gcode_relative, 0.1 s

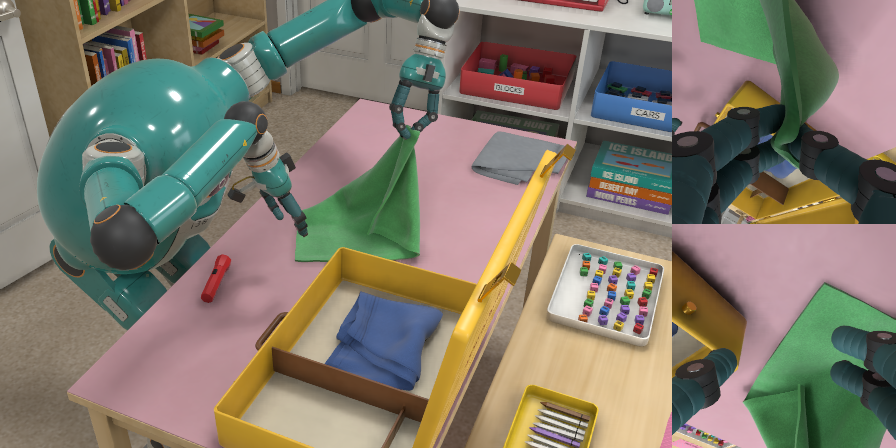R 400 -111 142, 19 26 -95, -82 57 -1, 56, tips 0 -37 145, 12 36 146, -12 36 146. L 536 129 237, -7 -46 -89, 83 47 -31, 0, tips 0 7 146, 12 -4 147, -12 -4 147. Base. Camera 986 -1166 978, -35 74 -58, 91 42 -1

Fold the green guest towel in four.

T1 G91 G1 X4.9 Y7.4 Z-0.9 A0.9 B-0.6 C0.7 S56.2
T2 G91 G1 X2.4 Y3.3 Z5.2 A0.1 B-1.9 C-0.9 S0.0
